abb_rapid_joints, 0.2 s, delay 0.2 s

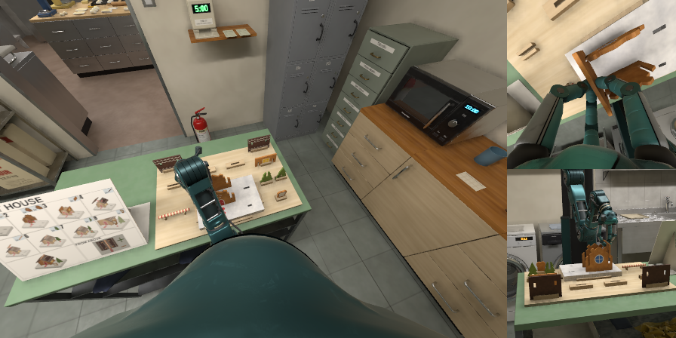R joints -29 21 130 8 -104 165, 438 201 163, 16 -1 -99, -67 -73 -11, 3, tips 0 -6 153, 14 8 153, -7 4 152. Torso joints 664. Base. Camera 103 -1 730, 59 -1 -81, -2 -100 0
MoveAbsJ [-28.9,20.6,130.1,8.2,-104.4,164.6], vmax, fine, tool0;
g_MoveTo 3.1;
Set_thumb [0.0,-6.0,152.6];
Set_index [13.6,7.9,152.7];
Set_middle [-6.8,3.9,151.8];
Set_torso [664.4];
Set_base [0.0,0.0,0.0];

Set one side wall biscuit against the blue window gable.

MoveAbsJ [-28.9,19.2,129.4,8.1,-102.2,164.3], vmax, fine, tool0;
g_MoveTo 0.0;
Set_thumb [0.0,3.8,147.2];
Set_index [1.8,0.6,146.2];
Set_middle [3.6,-1.7,145.1];
Set_base [-0.1,0.0,0.0];
